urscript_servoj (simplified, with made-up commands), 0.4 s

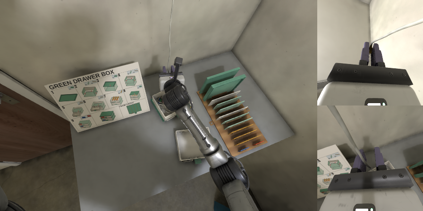R joints 35 1 -50 93 -10 -52 -141, 608 95 288, 87 38 -32, 40 -92 0, 25. L joints 137 14 -79 42 73 -13 -128, 585 107 1160, 69 -41 59, 66 70 -27, 10. Torso joints 576. Base. Head 17 66. Camera 217 18 802, 39 12 -91, 30 -95 0
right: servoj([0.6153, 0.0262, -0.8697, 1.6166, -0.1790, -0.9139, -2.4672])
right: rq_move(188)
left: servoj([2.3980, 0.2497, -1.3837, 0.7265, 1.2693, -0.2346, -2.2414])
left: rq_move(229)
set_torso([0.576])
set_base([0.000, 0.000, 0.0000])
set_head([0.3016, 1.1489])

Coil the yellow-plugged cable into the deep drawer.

right: servoj([0.6291, 0.0286, -0.8690, 1.6391, -0.1633, -0.9426, -2.4732])
right: rq_move(134)
left: rq_move(255)
set_base([0.000, 0.000, 0.0003])
